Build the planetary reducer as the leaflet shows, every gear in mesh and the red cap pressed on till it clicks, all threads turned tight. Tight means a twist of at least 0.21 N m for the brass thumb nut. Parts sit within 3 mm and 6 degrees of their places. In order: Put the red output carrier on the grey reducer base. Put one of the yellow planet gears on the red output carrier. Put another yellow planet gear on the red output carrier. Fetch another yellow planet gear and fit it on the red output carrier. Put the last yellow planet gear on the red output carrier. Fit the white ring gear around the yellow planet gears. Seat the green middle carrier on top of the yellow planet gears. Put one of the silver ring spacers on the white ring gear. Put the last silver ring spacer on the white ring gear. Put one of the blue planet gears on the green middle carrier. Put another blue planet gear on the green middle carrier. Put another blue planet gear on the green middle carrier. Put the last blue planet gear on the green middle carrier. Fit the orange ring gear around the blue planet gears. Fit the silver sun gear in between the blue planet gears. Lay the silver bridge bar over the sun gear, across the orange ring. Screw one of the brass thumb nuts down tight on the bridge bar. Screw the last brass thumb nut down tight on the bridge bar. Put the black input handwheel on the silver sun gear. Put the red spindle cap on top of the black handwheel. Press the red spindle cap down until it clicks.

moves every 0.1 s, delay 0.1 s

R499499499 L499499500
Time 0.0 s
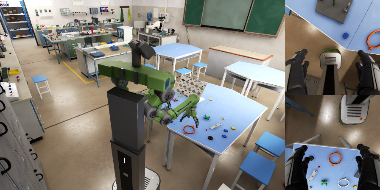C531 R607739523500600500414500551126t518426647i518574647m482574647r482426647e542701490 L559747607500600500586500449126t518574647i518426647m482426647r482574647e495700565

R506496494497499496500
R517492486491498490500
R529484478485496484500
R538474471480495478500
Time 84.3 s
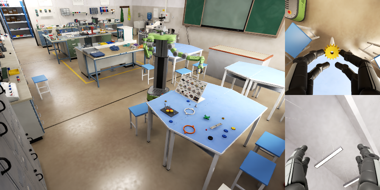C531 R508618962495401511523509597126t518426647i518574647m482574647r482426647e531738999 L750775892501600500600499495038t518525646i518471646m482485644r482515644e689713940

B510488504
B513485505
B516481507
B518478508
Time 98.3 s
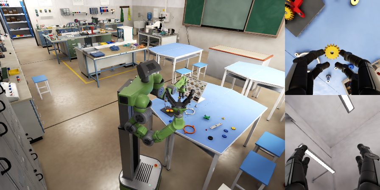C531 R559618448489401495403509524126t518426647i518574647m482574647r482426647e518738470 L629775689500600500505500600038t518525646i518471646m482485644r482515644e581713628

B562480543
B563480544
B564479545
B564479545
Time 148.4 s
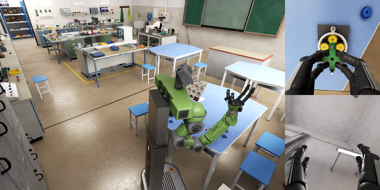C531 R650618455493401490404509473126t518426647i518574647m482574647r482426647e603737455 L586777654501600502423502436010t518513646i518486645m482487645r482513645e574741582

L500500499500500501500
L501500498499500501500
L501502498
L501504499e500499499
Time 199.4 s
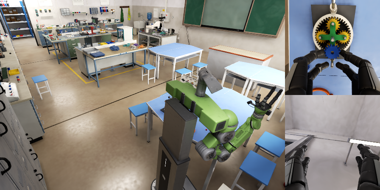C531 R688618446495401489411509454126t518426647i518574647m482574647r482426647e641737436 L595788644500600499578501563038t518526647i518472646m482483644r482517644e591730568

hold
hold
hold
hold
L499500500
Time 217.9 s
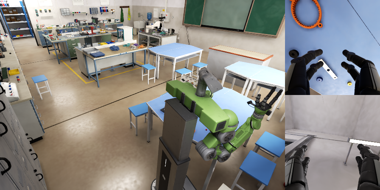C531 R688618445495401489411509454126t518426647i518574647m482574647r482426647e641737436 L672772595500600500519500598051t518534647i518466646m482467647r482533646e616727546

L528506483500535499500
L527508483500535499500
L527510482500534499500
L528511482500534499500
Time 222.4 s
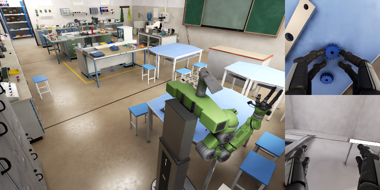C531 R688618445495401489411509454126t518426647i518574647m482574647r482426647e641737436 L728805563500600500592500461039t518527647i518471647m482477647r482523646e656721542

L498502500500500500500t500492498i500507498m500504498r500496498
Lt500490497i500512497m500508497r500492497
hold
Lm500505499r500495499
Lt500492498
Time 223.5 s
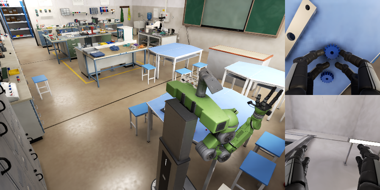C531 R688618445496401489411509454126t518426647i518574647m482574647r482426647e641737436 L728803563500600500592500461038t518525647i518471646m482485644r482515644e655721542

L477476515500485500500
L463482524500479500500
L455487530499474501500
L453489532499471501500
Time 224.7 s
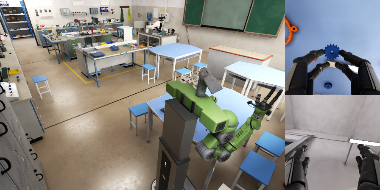C531 R687618445495401489411509454126t518426647i518574647m482574647r482426647e641737436 L682786594501600500572500569038t518525647i518471646m482485644r482515644e621732547

L460492527500464501500
L460492526500464501500
L461492526500464501500
L463492526500464501500
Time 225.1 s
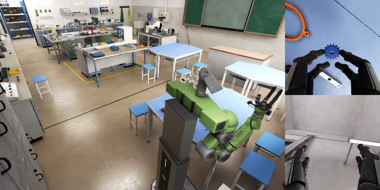C531 R688618445495401489411509454126t518426647i518574647m482574647r482426647e641737436 L665783606501600500528500596038t518525647i518471646m482485644r482515644e613733549

L463493525500465501500
L462492525500465501500
L462492525500465500500
L462491525500465500500
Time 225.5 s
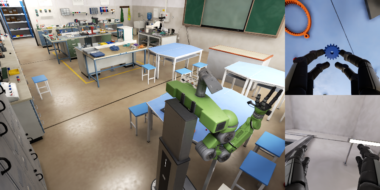C531 R688618446495401489411509454126t518426647i518574647m482574647r482426647e641737436 L650780617500600500477500597038t518525647i518471646m482485644r482515644e609734553

L463491525500465501500
L462491525500465501500
L461492526500465501500
L460492526501464501500
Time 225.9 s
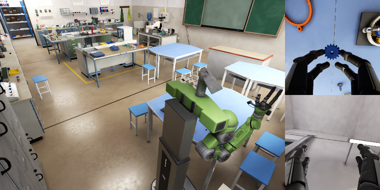C531 R687618446495401489411509454126t518426647i518574647m482574647r482426647e641737436 L634776627500600500432501573038t518525647i518471646m482485644r482515644e604733559

L460491526501465500500
L459490527500465500500
L457490528500465500500
L456490529500465501500
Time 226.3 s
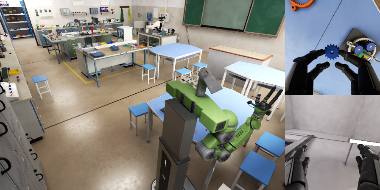C531 R687618446495401489411509454126t518426647i518574647m482574647r482426647e641737436 L617773639500600500404501529038t518525647i518471646m482485644r482515644e599732567

L455491530501466501500
L454492530501467500500
L453499528501469500500
L453506527501471500500
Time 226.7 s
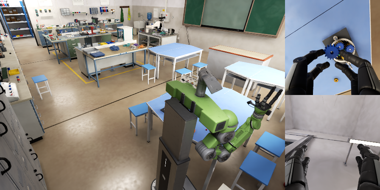C531 R687618446495401489411509454126t518426647i518574647m482574647r482426647e641737436 L598770652501600499402500479038t518525647i518471646m482485644r482515644e592728579

L457516524501473500500
L463523520501477500500e483496513
L477530511501485500500
L492531503502493500500
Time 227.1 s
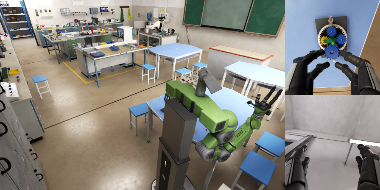C531 R687618446495401489412509454126t518426647i518574647m482574647r482426647e641737436 L580776663501600499418500442037t518525647i518471646m482485644r482515644e584726588

L500527499
L501519499
L501509499
hold
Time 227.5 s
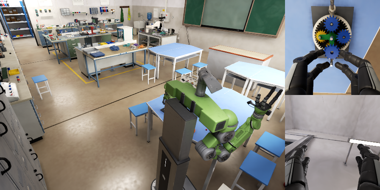C531 R688618446495401489411509454126t518426647i518574647m482574647r482426647e641737436 L578787664501600500422501437037t518525647i518471646m482485644r482515644e583729587

hold
hold
hold
hold
L500499497
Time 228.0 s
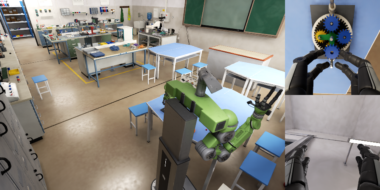C531 R687618446495401489411509454126t518426647i518574647m482574647r482426647e641737436 L578788664501600500422501438037t518525647i518471646m482485644r482515644e583730587

hold
hold
hold
L500501499499500500500
L500503499
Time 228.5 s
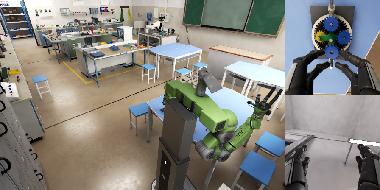C531 R687618446495401489411509454126t518426647i518574647m482574647r482426647e641737436 L578788664501600500422501438037t518525647i518471646m482485644r482515644e583730587

L500505499
L499505499
L499505499
L499505499
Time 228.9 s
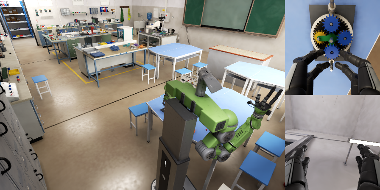C531 R687618446495401489411509454126t518426647i518574647m482574647r482426647e641737436 L578790664501600499422500438037t518525647i518471646m482485644r482515644e583730587

L500506499
L500505499
L500503499
hold
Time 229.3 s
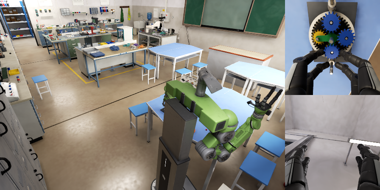C531 R687618446495401489411509454126t518426647i518574647m482574647r482426647e641737436 L578793664501600499422500438037t518525647i518471646m482485644r482515644e583730587

hold
Lt500494499i500509498
Lt500498500i500503500
Lt500501500i500499500m500499500r500501500
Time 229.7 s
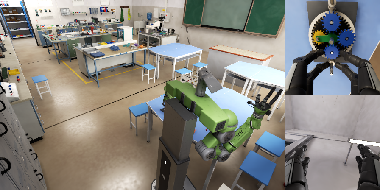C531 R687618446495401489411509454126t518426647i518574647m482574647r482426647e641737436 L578793664501600499422500438038t518525647i518471646m482485644r482515644e583730587

Li500499500m500498500r500502500
Lt500502499i500498499m500497500r500503500
Lt500502500i500498500m500497500r500503500
Lt500506500i500494500m500492501r500508501
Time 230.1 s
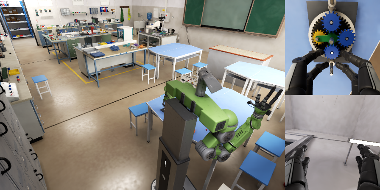C531 R687618446495401489411509454126t518426647i518574647m482574647r482426647e641737436 L578793664501600499422500438042t518527646i518469646m482483644r482517644e583730587

Lt500506500i500494500m500486502r500514502
Li500496500m500487502r500513502
Li500500501m500491501r500510501
Li500502500m500495501r500505501
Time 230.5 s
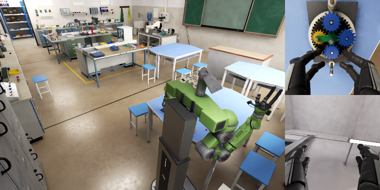C531 R687618446495401489411509454126t518426647i518574647m482574647r482426647e641737436 L578793664501600499422500438053t518533647i518464646m482470646r482529646e583730587

hold
Li500502500
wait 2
L500493499
L500487498
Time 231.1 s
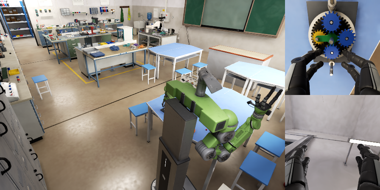C531 R687618446495401489411509454126t518426647i518574647m482574647r482426647e641737436 L578793664501600499422500438051t518534646i518467647m482467647r482533646e583730587

L500480498
L499475499
L499472500
L500473498
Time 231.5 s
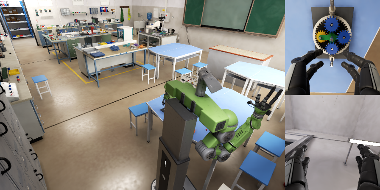C531 R687618446495401489411509454126t518426647i518574647m482574647r482426647e641737436 L578785664501600500422501438051t518534646i518467647m482467647r482533646e583729587

L505474495499502500500
L512474491499504500500
L526478482500506500500
L538484474500509500500
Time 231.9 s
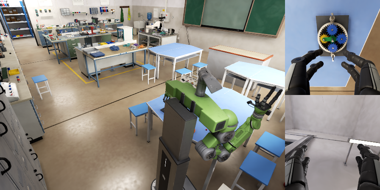C531 R687618446495401489411509454126t518426647i518574647m482574647r482426647e641737436 L581774662501600500420500440051t518534646i518467647m482467647r482533647e585726587

L545489469500511501500
L547491468500512501500
L547493468499512500500
L546494468499513500500
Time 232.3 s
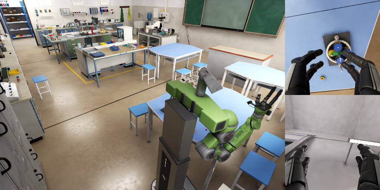C531 R688618445495401489411509454126t518426647i518574647m482574647r482426647e641737436 L600770649500600501411500454051t518534646i518467647m482467647r482533647e593730577

L546497467499514500500
L545501465499515500500
L544505464499515500500
L543508463499516499500
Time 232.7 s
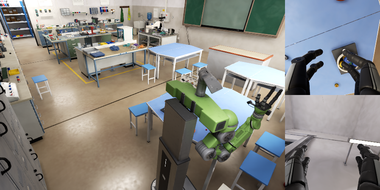C531 R687618446495401489411509454126t518426647i518574647m482574647r482426647e641737436 L619769636499600501404500473051t518534646i518467647m482467647r482533647e600732567

L542510463499516499500
L541510463499516500500
L541510463499516500500
L542509463499517499500
